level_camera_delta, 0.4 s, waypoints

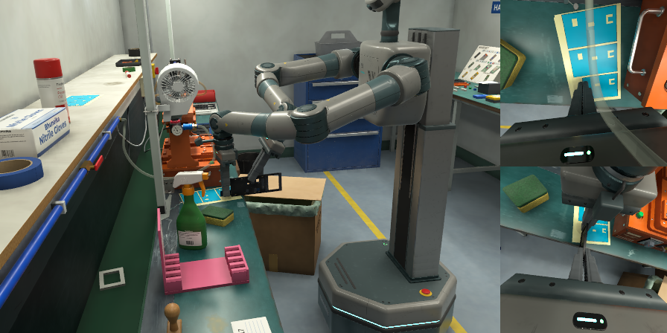R -13 566 1493, -51 86 0, -22 -13 97, 5. L -106 615 1476, 0 100 -1, -31 0 95, 0. Base. Camera 632, -1 33 94, 100 3 0

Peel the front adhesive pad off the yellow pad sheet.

R500501500500500500495 L500497500500500499500 B500500500
